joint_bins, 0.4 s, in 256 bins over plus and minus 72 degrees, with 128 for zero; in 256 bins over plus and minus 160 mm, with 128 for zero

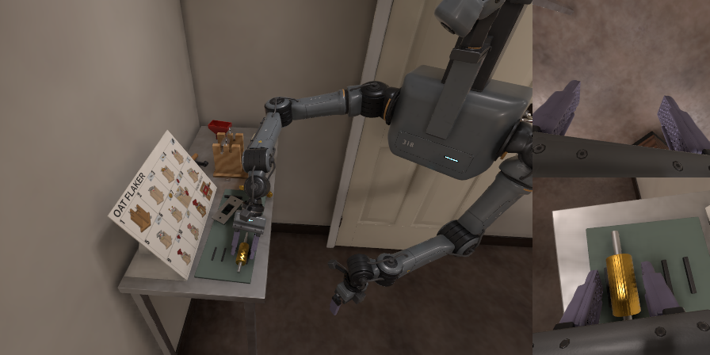R joints 75 54 -82 87 -48 -14 -104, 664 -292 886, 56 22 -80, 57 -80 18, 48. L joints 14 -9 -25 76 -23 -90 122, 461 -9 655, 2 -4 -100, -95 30 -3, 94. Torso joints 353. Base. Camera 1025 130 1623, -58 -52 -63, -67 74 0

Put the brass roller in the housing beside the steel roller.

128 128 128 128 128 128 128 49 128 128 128 128 128 128 128 255 128 128 128 128
